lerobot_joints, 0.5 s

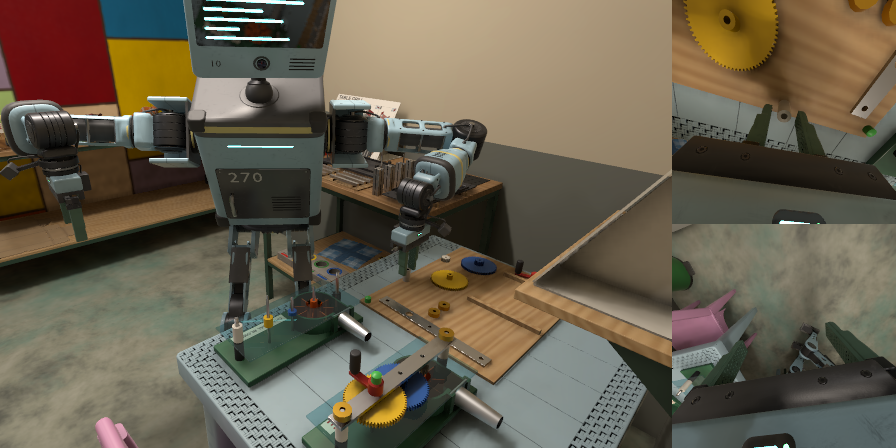R joints 143 81 -100 125 -81 97 -82, 393 -388 932, 1 0 -100, -81 -58 -1, 110. L joints 123 90 -113 136 75 -76 -89, 322 383 767, 0 0 -100, 67 -74 0, 33. Torso joints 339. Base. Camera 1263 96 1308, -91 9 -40, 9 100 2
{"right_j1.pos": 143.3, "right_j2.pos": 81.4, "right_j3.pos": -100.0, "right_j4.pos": 124.7, "right_j5.pos": -81.3, "right_j6.pos": 97.2, "right_j7.pos": -81.9, "right_grip.pos": 100, "left_j1.pos": 123.2, "left_j2.pos": 89.6, "left_j3.pos": -112.7, "left_j4.pos": 136.1, "left_j5.pos": 74.5, "left_j6.pos": -75.6, "left_j7.pos": -89.3, "left_grip.pos": 30, "t1.pos": 338.9, "forward.pos": 0.0, "left.pos": 0.0, "turn_left.pos": 0.0}

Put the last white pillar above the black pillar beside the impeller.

{"right_j1.pos": 143.3, "right_j2.pos": 81.4, "right_j3.pos": -100.0, "right_j4.pos": 124.7, "right_j5.pos": -81.3, "right_j6.pos": 97.2, "right_j7.pos": -81.9, "right_grip.pos": 100, "left_j1.pos": 121.1, "left_j2.pos": 88.6, "left_j3.pos": -113.8, "left_j4.pos": 135.0, "left_j5.pos": 72.2, "left_j6.pos": -73.0, "left_j7.pos": -88.7, "left_grip.pos": 30, "t1.pos": 338.9, "forward.pos": -0.1, "left.pos": 0.1, "turn_left.pos": 0.0}
